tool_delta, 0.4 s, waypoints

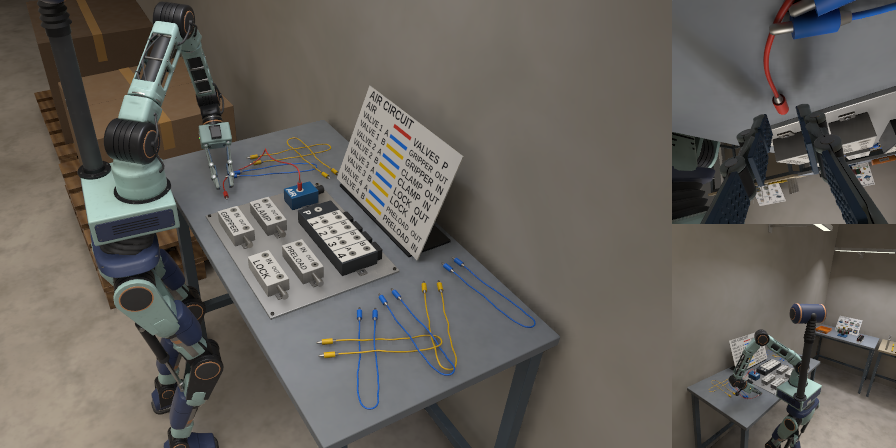R -341 1126 1682, 21 65 -73, 96 1 29, 29. Base. Camera 1161, 0 61 79, 100 -1 0

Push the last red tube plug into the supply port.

R510500521499499500500
